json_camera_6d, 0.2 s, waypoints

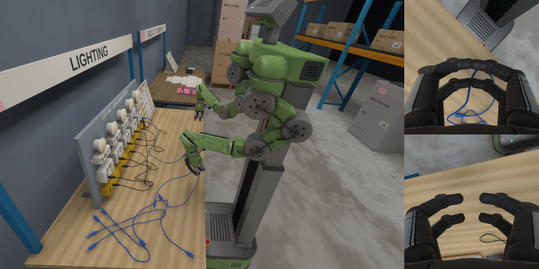R -29 -118 1518, -10 84 53, -17 51 -84, 22, tips 18 -19 131, 18 19 131, -18 19 131, -18 -20 131. L -34 202 1056, 11 73 67, 66 45 -60, 0, tips 18 5 131, 18 -5 132, -18 -7 132, -18 6 131. Base. Camera 1636, 10 -84 -54
{"right": {"position": [-0.029, -0.118, 1.518], "rotation": [0.980, 0.176, -0.092, -0.171, 0.514, -0.841], "gripper": 0.022, "thumb": [0.018, -0.019, 0.131], "index": [0.018, 0.019, 0.131], "middle": [-0.018, 0.019, 0.131], "ring": [-0.018, -0.020, 0.131]}, "left": {"position": [-0.034, 0.202, 1.056], "rotation": [0.745, -0.508, 0.432, 0.658, 0.453, -0.602], "gripper": 0.000, "thumb": [0.018, 0.005, 0.131], "index": [0.018, -0.005, 0.132], "middle": [-0.018, -0.007, 0.132], "ring": [-0.018, 0.006, 0.131]}, "base": [0.000, 0.000, 0.000]}

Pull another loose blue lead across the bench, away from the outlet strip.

{"right": {"position": [-0.030, -0.118, 1.518], "rotation": [0.980, 0.176, -0.092, -0.171, 0.514, -0.840], "gripper": 0.022, "thumb": [0.018, -0.020, 0.131], "index": [0.018, 0.019, 0.131], "middle": [-0.018, 0.020, 0.131], "ring": [-0.018, -0.019, 0.131]}, "left": {"position": [-0.030, 0.203, 1.060], "rotation": [0.730, -0.524, 0.439, 0.675, 0.446, -0.588], "gripper": 0.000, "thumb": [0.018, -0.011, 0.119], "index": [0.018, 0.020, 0.112], "middle": [-0.018, 0.019, 0.112], "ring": [-0.018, -0.019, 0.112]}, "base": [0.000, 0.000, 0.000]}
